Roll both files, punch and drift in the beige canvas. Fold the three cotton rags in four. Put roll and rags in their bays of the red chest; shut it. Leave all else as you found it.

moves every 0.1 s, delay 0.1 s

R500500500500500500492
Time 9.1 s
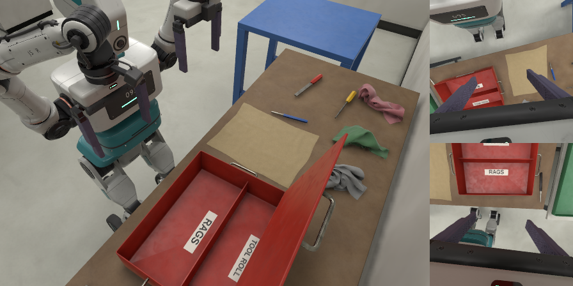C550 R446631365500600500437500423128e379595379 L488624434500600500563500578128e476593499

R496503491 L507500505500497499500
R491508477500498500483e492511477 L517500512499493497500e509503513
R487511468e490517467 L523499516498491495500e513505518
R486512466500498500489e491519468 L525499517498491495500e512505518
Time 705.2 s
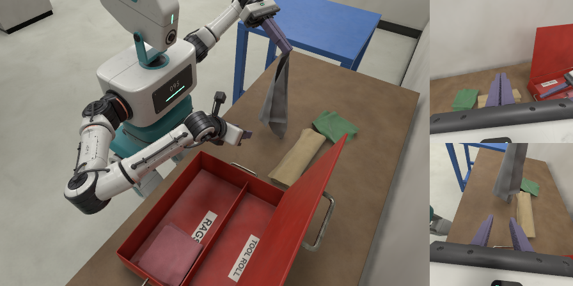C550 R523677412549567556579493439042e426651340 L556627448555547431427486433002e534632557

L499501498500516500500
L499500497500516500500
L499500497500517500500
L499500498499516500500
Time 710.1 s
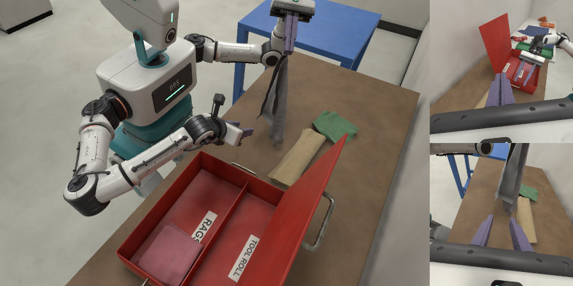C550 R524677417552560561579494438042e425653339 L554624445487547413401485507002e556667510

R507499519508500496500e506509500 L500489500e501489502
R508499520508500495500e506509500 L499488501
R508500520508500495497e507510501 L500489500
R508499519508500495500e507510501 L500489499
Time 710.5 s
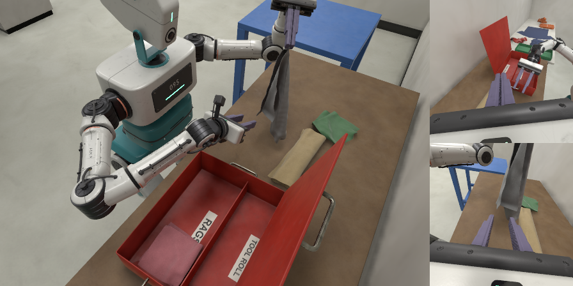C550 R528676425556548567578497438039e428657339 L554619445487547413401485507002e556662512

R507499518508500495500e505511500 L500489500
R506499516508500495500 L500489500e499491493
R506499515508500495500 L500490500e499491492
R505498512508501495500 L500492500e499493495
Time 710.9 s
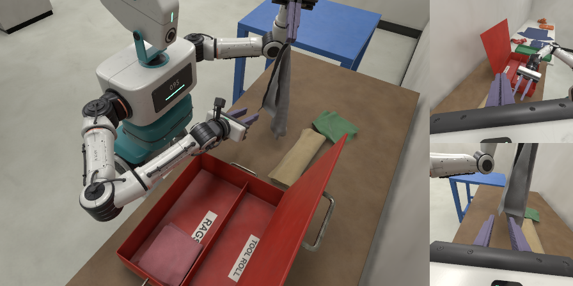C550 R531676432559537572578498438036e431662340 L554615445487547413401485507002e556657510

R504498510508501496497 L500494500
R502499505505500497500 L499497500
R501500501
hold
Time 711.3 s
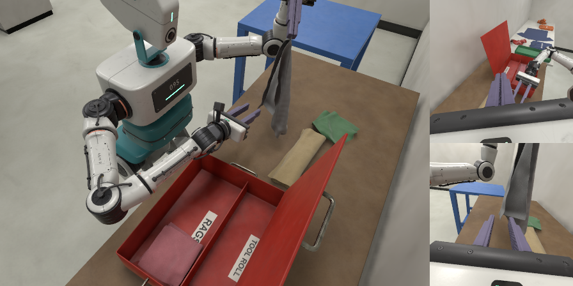C550 R533675437561524575578500437036e433667340 L554612445487547413401485507002e556655508

hold
hold
hold
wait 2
L501501500500500501500
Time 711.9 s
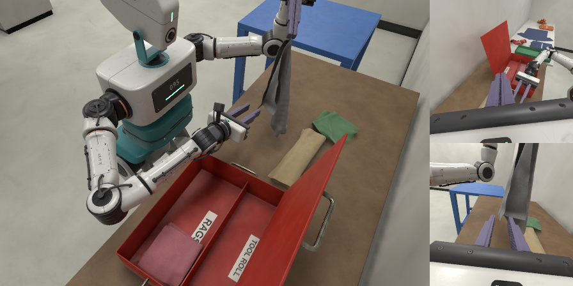C550 R533675437561524575578500437033e433667340 L554612445487547413401485507002e556655508

hold
hold
hold
hold
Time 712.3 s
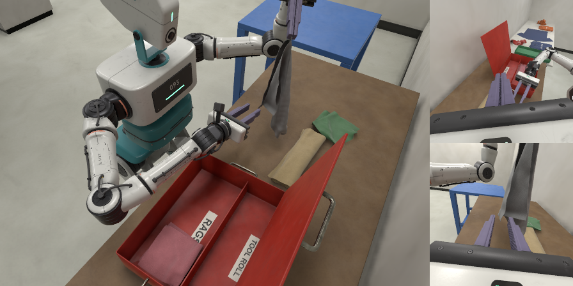C550 R533675437561524575578500437033e433667340 L554612445487547413401484506002e556655508

hold
hold
hold
hold
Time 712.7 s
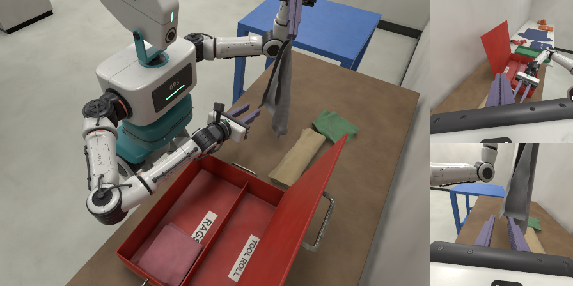C550 R533675437561524575578500437033e433667340 L554612445487547413401484506002e556655508

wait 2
R504502506
R508503511
R511504514
R512505515500500500497
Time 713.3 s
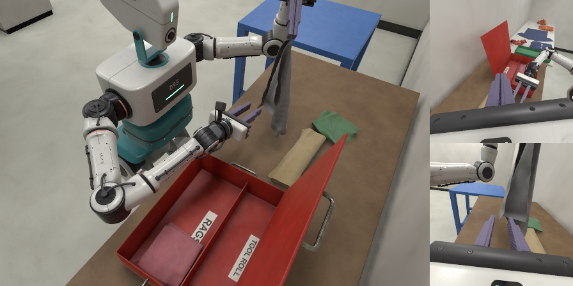C550 R535676440561524575578500437033e436667341 L554612445487547413401484506002e556655508

R512505515
R512505515
R510504513
R508503510
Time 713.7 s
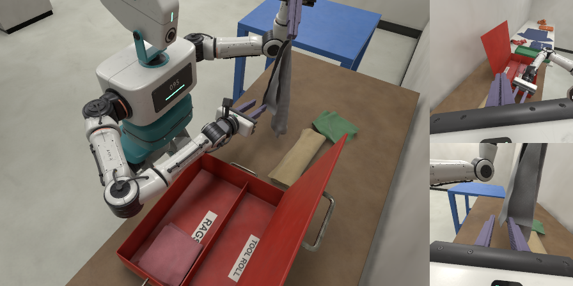C550 R540678447561524576578500437030e444665345 L554612445487547413401484506002e556655508

R504502505
hold
hold
hold
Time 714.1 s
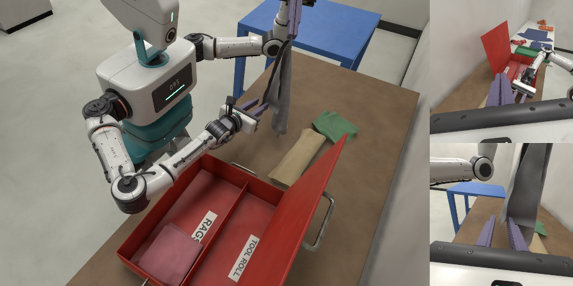C550 R542679449561524576578500437030e447663346 L554612445487547413401484506002e556655508

hold
hold
hold
hold
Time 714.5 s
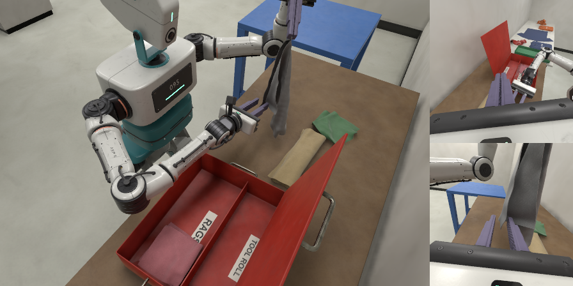C550 R542679449561524575578500437030e447663346 L554612445487547413401484506002e556655508

hold
hold
hold
hold
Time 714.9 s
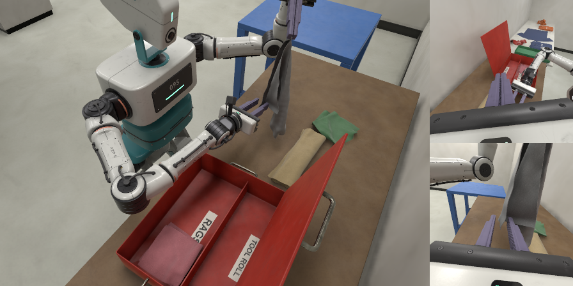C550 R542679449561524575578500437030e447663346 L554612445487547413401484506002e556655508

hold
hold
hold
hold
